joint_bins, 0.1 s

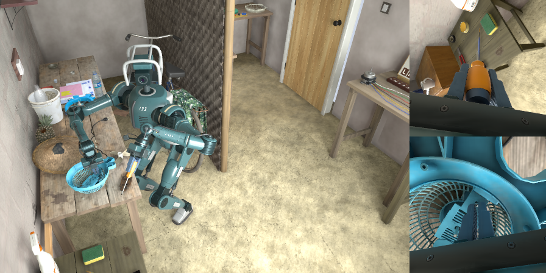R joints 85 16 -93 88 87 -90 4, 449 -29 73, -6 -7 -100, -93 37 3, 5. L joints 114 80 -87 132 71 -85 149, 440 334 310, 70 13 -70, -69 -10 -71, 30. Torso joints 257. Base. Camera 1021 1305 1349, -59 -52 -62, -65 76 -1

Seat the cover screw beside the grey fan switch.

128 128 128 128 128 128 128 12 128 128 128 128 128 128 128 0 128 128 128 128
